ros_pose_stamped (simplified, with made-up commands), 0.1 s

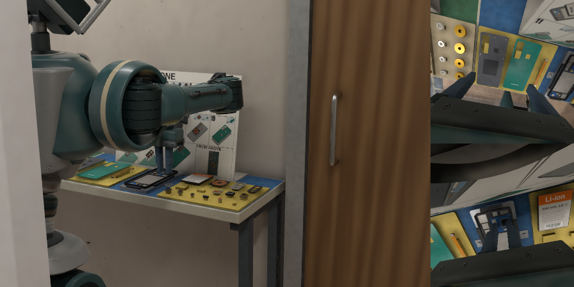R 485 16 31, 0 0 -100, 0 -100 0, 19. L 426 261 118, 0 0 -100, 1 -100 0, 110. Base. Camera -867 -923 527, 84 48 -25, 49 -87 -1
right_pose: {position: {x: 0.4854, y: 0.0159, z: 0.0308}, orientation: {x: 1.000, y: 0.001, z: -0.001, w: 0.001}}
right_gripper: {position: 0.0188}
left_pose: {position: {x: 0.4262, y: 0.2609, z: 0.1178}, orientation: {x: -1.000, y: -0.003, z: -0.002, w: 0.001}}
left_gripper: {position: 0.1100}
base: {forward: 0.0000, left: 0.0000, turn_left: 0.000}

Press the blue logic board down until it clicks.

right_pose: {position: {x: 0.4687, y: -0.0029, z: 0.0458}, orientation: {x: 1.000, y: 0.001, z: -0.001, w: 0.000}}
right_gripper: {position: 0.0194}
left_pose: {position: {x: 0.4260, y: 0.2604, z: 0.1183}, orientation: {x: -1.000, y: -0.003, z: -0.002, w: 0.001}}
base: {forward: -0.0002, left: 0.0001, turn_left: 0.000}
